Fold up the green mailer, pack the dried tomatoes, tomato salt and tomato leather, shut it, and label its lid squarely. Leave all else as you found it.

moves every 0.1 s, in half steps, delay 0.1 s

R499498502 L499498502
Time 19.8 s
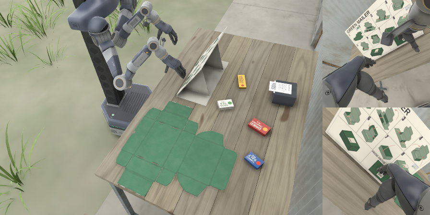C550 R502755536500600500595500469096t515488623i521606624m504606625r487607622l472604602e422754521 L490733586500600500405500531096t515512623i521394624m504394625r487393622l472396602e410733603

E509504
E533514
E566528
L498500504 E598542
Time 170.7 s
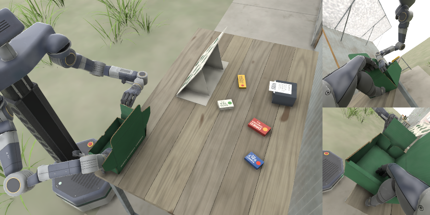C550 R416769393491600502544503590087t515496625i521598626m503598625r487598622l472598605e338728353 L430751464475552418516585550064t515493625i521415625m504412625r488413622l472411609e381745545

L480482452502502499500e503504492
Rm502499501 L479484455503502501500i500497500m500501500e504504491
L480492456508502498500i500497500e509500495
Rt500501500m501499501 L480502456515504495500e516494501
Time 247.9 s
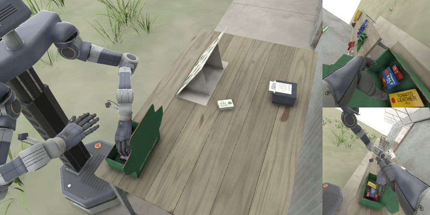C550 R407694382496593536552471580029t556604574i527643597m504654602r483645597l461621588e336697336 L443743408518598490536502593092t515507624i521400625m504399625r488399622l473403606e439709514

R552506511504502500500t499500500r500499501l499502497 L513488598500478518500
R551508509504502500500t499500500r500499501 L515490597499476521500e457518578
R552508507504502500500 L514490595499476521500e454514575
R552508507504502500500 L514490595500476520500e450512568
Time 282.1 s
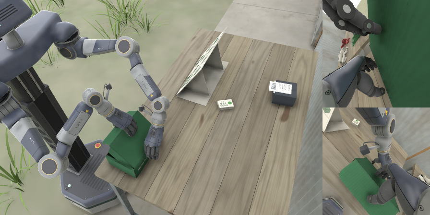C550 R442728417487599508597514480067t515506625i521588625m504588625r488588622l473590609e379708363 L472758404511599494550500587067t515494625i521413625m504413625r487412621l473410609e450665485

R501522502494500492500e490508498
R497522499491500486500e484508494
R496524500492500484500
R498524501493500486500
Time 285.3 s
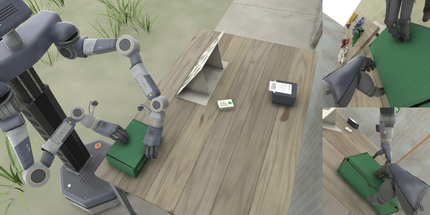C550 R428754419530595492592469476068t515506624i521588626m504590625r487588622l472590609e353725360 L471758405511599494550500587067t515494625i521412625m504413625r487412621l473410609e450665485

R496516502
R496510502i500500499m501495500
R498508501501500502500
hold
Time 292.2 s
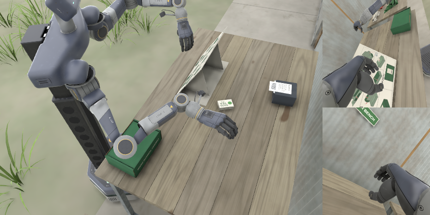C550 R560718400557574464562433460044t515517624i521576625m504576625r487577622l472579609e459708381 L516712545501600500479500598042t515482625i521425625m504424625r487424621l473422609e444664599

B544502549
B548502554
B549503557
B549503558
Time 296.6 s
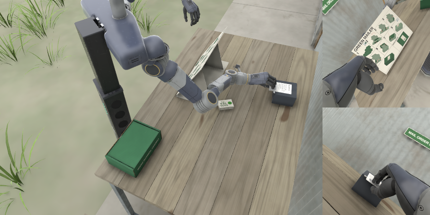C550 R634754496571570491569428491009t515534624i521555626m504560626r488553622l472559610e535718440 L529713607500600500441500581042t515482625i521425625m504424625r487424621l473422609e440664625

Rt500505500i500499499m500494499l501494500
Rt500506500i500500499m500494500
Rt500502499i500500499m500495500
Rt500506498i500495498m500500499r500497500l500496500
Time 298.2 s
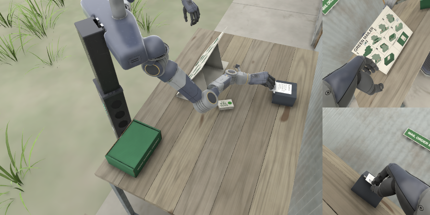C550 R634753496571569491569428491002t515534625i521549625m504553624r487549622l473549610e535718440 L529713607500600500441500581042t515482625i521425625m504424625r487424621l473422609e440664625

Rt500498500i500502501m500503500r500503500l500503500
Rt500496500i500503501m500505500r500504500l500504500
Rt500495500i500503501m500505500r500505500l500505500
Rt500490500i500515501m500509501r500510500l500515500
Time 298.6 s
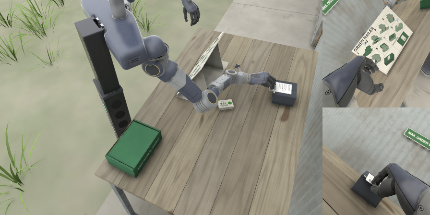C550 R634753496571569491569428491008t516533625i521554627m504558624r487554622l473554609e535718440 L529713607500600500441500581042t515482625i521425625m504424625r487424621l473422609e440664625

Rt499490499i500516498m500506501r501508499
Rt499489500i500516499m500504501r500509500l500509500
Rt499494500i500503498l500504500
Rt500503500i500497500l500501500
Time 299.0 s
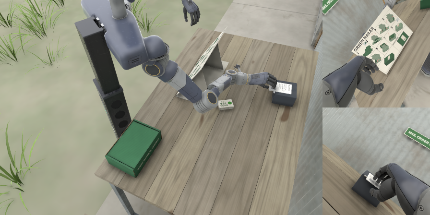C550 R634754496571570491569428491027t515524624i521568625m504564625r487564622l473566610e535718440 L529713607500600500441500581042t515482625i521425625m504424625r487424621l473422609e440664625

R502498496t500506500
R506498494500502500500
R508498493i500499500
R507498495
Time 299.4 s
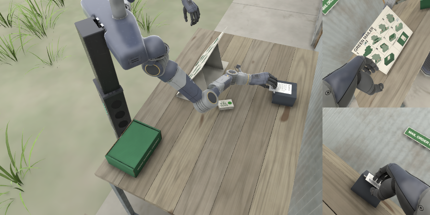C550 R636754495571570490569428491020t515529624i521565625m504564625r487564622l473567610e536718441 L529713607500600500441500581042t515482625i521425625m504424625r487424621l473422609e440664625

hold
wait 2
Rt500504500i500495500m500495500r500494500l500494500
hold
Rt500504500i500495500m500495500r500494500l500494500
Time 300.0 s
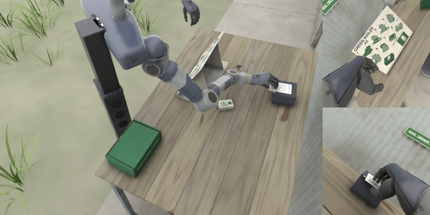C550 R636754495571570490569428491016t515531624i521562626m504561625r487561622l472563610e536717441 L529713607500600500441500581042t515482625i521425625m504424625r487424621l473422609e440664625

Rt500504500i500494500m500495500r500494500l500494500
Rt500504500i500495500m500495500r500494500l500494500
Rt500504500i500494500m500497500r500494499l500494500
Rt500505500i500499499m500500499
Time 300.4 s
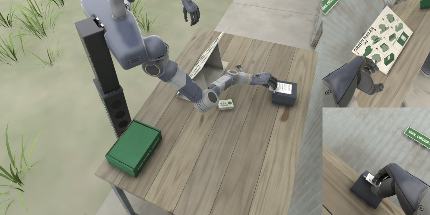C550 R636753495571570490569428491007t515535625i521557626m504557626r487554622l472556610e536717441 L529713607500600500441500581042t515482625i521425625m504424625r487424621l473422609e440664625

Rt500504499i499496499m500497499r500496500l500497499
R501502498t501508498i499494498m500497499r501499500
Rt501507497r501498499
Rt501508498i500494498m500496499r501497499l500498500
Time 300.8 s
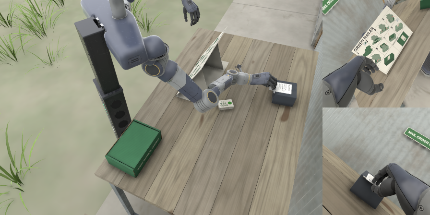C550 R636753495571569490569428491005t515536625i521555626m504556626r487552622l472552609e536717441 L529713607500600500441500581042t515482625i521425625m504424625r487424621l473422609e440664625

Rr500498499
hold
Rt501508497i499494497m500496498r500498499
Rt501509497i499493497
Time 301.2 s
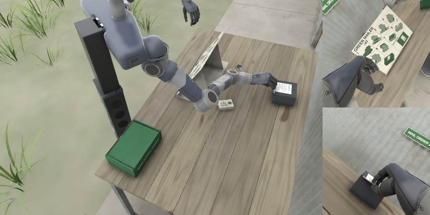C550 R636753495572569490569428491002t515538624i521555626m504555626r487551622l472550609e536717441 L529713607500600500441500581042t515482625i521425625m504424625r487424621l473422609e440664625

Rt501509497m501495498
Rt501509497i500492497r501497499
hold
Rt501510496i499490497m500494497
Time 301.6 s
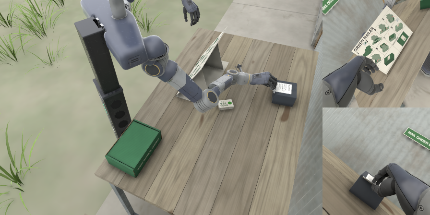C550 R636753495572569490568428491000t515540623i521555625m504555626r487551622l472550609e536717441 L529713607500600500441500581042t515482625i521425625m504424625r487424621l473422609e440664625

R498498499t501511496e506494501
R498484499t501512496i499489496m500493497e507490495
R498470499e507490492
R501458498t501512496m500496499r500497499e507488492
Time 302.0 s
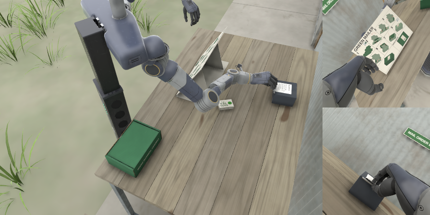C550 R637751495571570490569428491000t515541623i521553625m504552624r488550621l472550609e537716439 L530713607500600500441500581042t515482625i521425625m504424625r487424621l473422609e440664625

R501450498i499489496r500499500e508486493
R502446496i499491496m500496498e509484491
R499442497e509484491
R493440501r500499500e509484491
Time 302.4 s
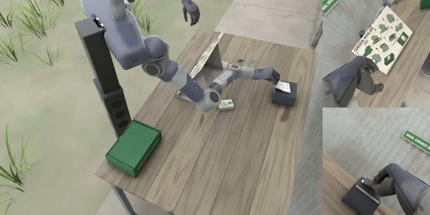C550 R637740495571570490569428491000t515541623i521552625m503552625r488548621l472550609e538713437 L529713607500600500441500581042t515482625i521425625m504424625r487424621l473422609e440664625

R482438504e508484490
R471436507e507486492
R473450508e505490496
R486476504
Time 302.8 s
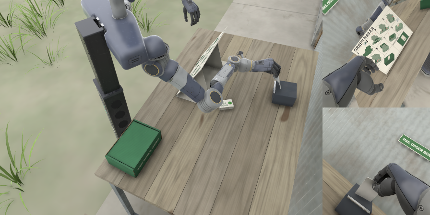C550 R633727496571570490569428491000t515541623i521552625m503552625r488547621l472550609e539710434 L529713607500600500441500581042t515482625i521425625m504424625r487424621l473422609e440664625

hold
hold
hold
B497500496
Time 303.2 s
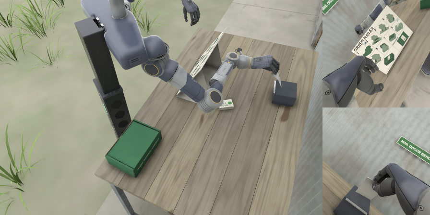C550 R632725497571570490569428491000t515541623i521552625m503552625r488547621l472550609e539710434 L529713607500600500441500581042t515482625i521425625m504424625r487424621l473422609e440664625

B488500486
B474501471
B461503456
B452504444
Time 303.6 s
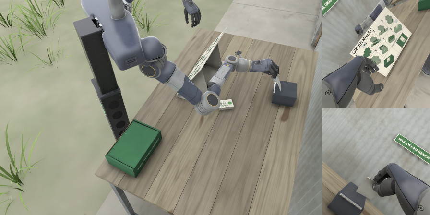C550 R626726482570570485569429487000t515541623i521552625m503552625r488547621l472550609e524710421 L530714599499600500446500584042t515482625i521425625m504424625r487424621l473422609e441663621

R492494494501500498500 B445505436
B441505431
R501500504 B441505431
Rt501511496m501495497 B444505434
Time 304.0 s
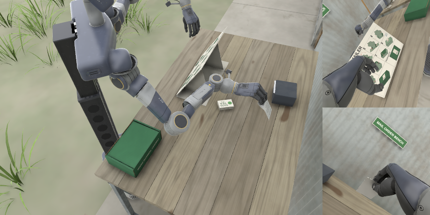C550 R595725434566569472564428473000t515541623i521552625m503552625r488547621l472550609e484710396 L524713568500600500464500593042t515482625i521425625m504424625r487424621l473422609e443663608

B449505440
B458503450
B469502463
B481501478
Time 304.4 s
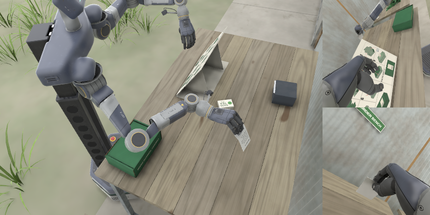C550 R560725399560569461558428462000t515541623i521552625m504552624r488547621l472550609e450710383 L515713543500600500482500598042t515482625i521425625m504424625r487424621l473422609e444664598

B492500490
R504502502 B493497490
B485493478
B473489463
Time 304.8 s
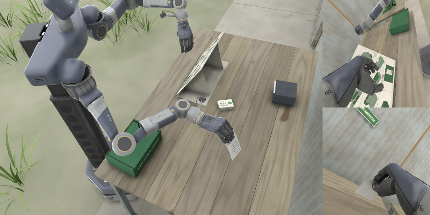C550 R554726391557570457557428459000t515541623i521552625m504552624r488547621l472550609e441710379 L516715537499600500487500599042t515482625i521425625m504424625r487424621l473422609e444664594

B463486451
B455483441
B451482434
B448481430
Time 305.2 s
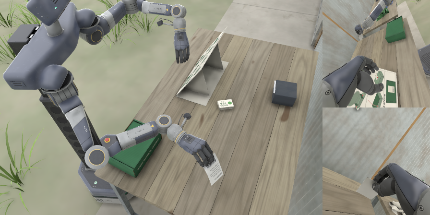C550 R520725359551569449549428451000t515541623i521552625m504552624r488547621l472550609e402710363 L504713509500600500502500600042t515482625i521425625m504424625r487424621l473422609e443663575

B448482429
B450482431
B454484436
B460485445
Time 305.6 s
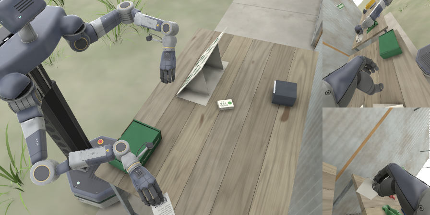C550 R468725324539570440538428442000t515541623i521552625m504552624r488547621l472550609e355710354 L485713474500600500523500597042t515482625i521425625m504424625r487424621l473422609e440664552

B468488456
B477491468
B487495482
hold
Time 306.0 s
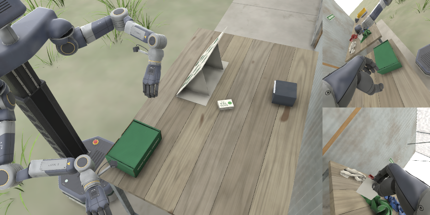C550 R435725310532569435530428437000t515541623i521552625m504552624r488547621l472550609e332710353 L470713457500600500535500594042t515482625i521425625m504424625r487424621l473422609e436664541

hold
hold
hold
hold
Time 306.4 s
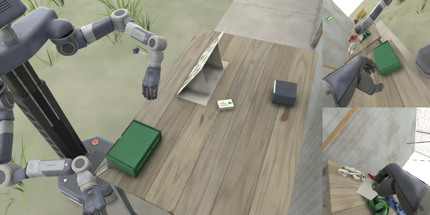C550 R436726310531570435530428437000t515541623i521552625m504552624r488547621l472550609e332710353 L471714457500600500535500594042t515482625i521425625m504424625r487424621l473422609e436664541

hold
Rt500510496
hold
hold
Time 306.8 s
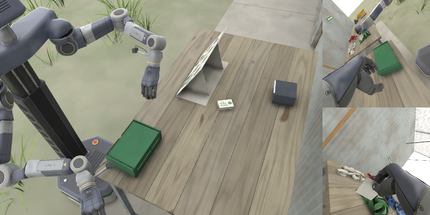C550 R435725310531569435530428437000t515541623i521552625m504552624r488547621l472550609e332710353 L470713457500600500535500594042t515482625i521425625m504424625r487424621l473422609e436664541

hold
R499494541499492498500
R500492581498482496500
R502492594495478496500e484514508
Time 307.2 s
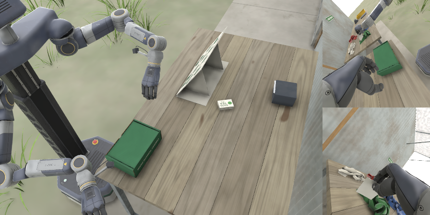C550 R436725316535569436532428439000t515541623i521552625m504552624r488547621l472550609e329712354 L470713457500600500535500594042t515482625i521425625m504424625r487424621l473422609e436664541

R504490593495480496500e491508505
R504490593498480496500e495510507
R505494592498478496500e496512509
R505494592496478497500e499512507
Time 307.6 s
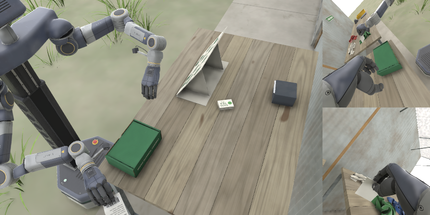C550 R437723339548566442540425448000t515541623i521552625m504552624r488547621l472550609e327714356 L470713457500600500535500594042t515482625i521425625m504424625r487424621l473422609e436663541

R503494591496480497500e504512507
R501496592498480496500e507510510
R501498592497480495500e508510511
R502502594497480495500e513512511
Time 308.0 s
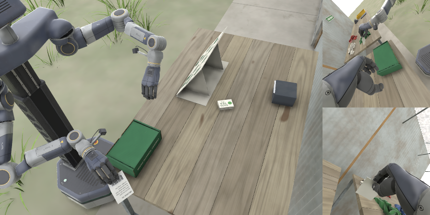C550 R439722360558563449545422457000t515541623i521552625m504552624r488547621l472550609e328717358 L470713457500600500535500594042t515482625i521425625m504424625r487424621l473422609e436663541

R502504594496480497500e515512512
R501506592496480497500e518512513
R500508590498480496500e519512515
R500508590498482496500e523512517
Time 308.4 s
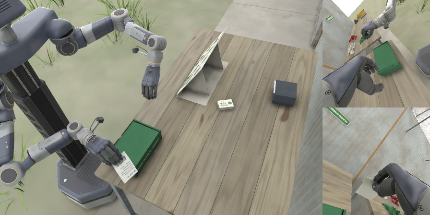C550 R440723379566560456549420465000t515541623i521552625m504552624r488547621l472550609e332720361 L470713457500600500535500594042t515482625i521425625m504424625r487424621l473422609e436664541

R501508592498482496500e525512518
R500508590498480496500e526512520
R503510587498482496500e529512521
R509510574498488496500
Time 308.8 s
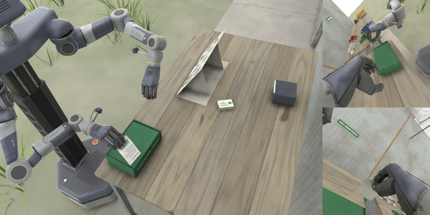C550 R441725401574558466551418474000t515541623i521552625m504552624r488547621l472550609e338723365 L470713457500600500535500594042t515482625i521425625m504424625r487424621l473422609e436664541

R515508555499494498500
R510504528
hold
hold
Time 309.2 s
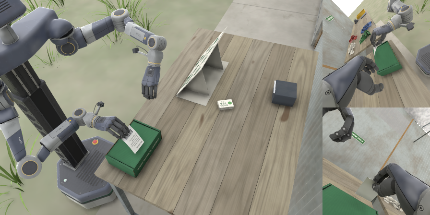C550 R443726409575557467552418476000t515541623i521552625m504552624r488547621l472550609e342725370 L470713457500600500535500594042t515482625i521425625m504424625r487424621l473422609e436664541

hold
hold
hold
R494512501505500497500 L492524468
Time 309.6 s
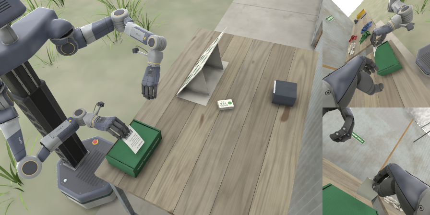C550 R443726409575557467552418476000t515541623i521552625m504552624r488547621l472550609e342725370 L470713457500600500535500594042t515482625i521425625m504424625r487424621l473422609e436664541

R491524500509500495500 L489548436500502500500
R495524498 L487558423
R496522497 L487556423
R492522502 L486556426499502498500
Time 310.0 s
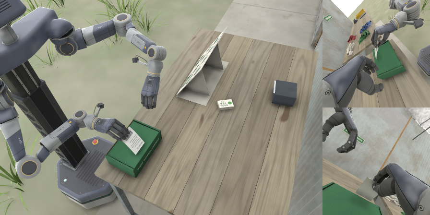C550 R442732409576557469550418473000t515541623i521552625m504552624r488547621l472550609e340726371 L468725442500600500536500593042t515482625i521425625m504424625r487424621l473422609e441669530

R488522506 L484556427
R481528510 L486556426
R475534513e492504502 L484552427
R477536512 L475538430500502500500
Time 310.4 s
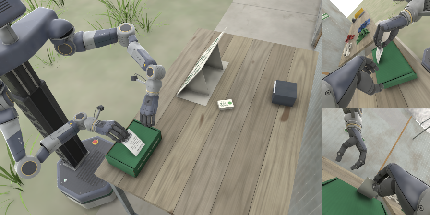C550 R439737411576557469550418473000t515541623i521552625m504552624r488547621l472550609e338728371 L466736427500600500537500593042t515482625i521425625m504424625r487424621l473422609e443676516

R481534510 L466522434
R482532509 L460514437
R486530507 L459514438
R489528506 L459514435
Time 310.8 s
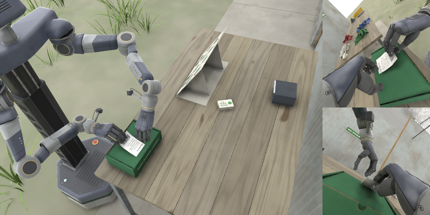C550 R436745413577557469550418473000t515541623i521552625m504552624r488547621l472550609e336729373 L459742412500600500538500593042t515482625i521425625m504424625r487424621l473422609e443677504

R493524504 L464514440
R496514500 L477508465
hold
Rt499509497i500492497m500494497r501497498 L498498501
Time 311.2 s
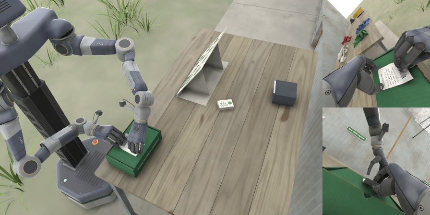C550 R434749413577557469550418473000t515541623i521552625m504552624r488549622l472550609e336730374 L453745402500600500538500593042t515482625i521425625m504424625r487424621l473422609e443678497

hold
hold
L498506501
Rm501496498r500498499 L498516501
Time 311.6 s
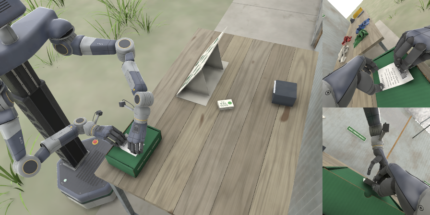C550 R434749413576557469550418473000t515541623i521551625m503551624r488548621l472550609e336730373 L453745402500600500538500593042t515482625i521425625m504424625r487424621l473422609e443679497

L498520501
L498520501
L498520501
L498518501
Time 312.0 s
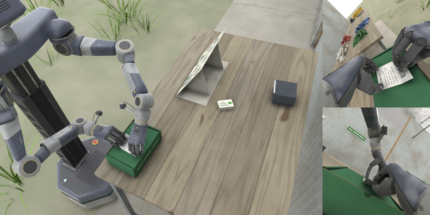C550 R435749413576557469550418473000t515541623i521551625m504551624r488548621l472550609e336730373 L453750402500600500538500593042t515482625i521425625m504424625r487424621l473422609e442681497

L498510501
hold
hold
Rt500505498i499497499m500498499
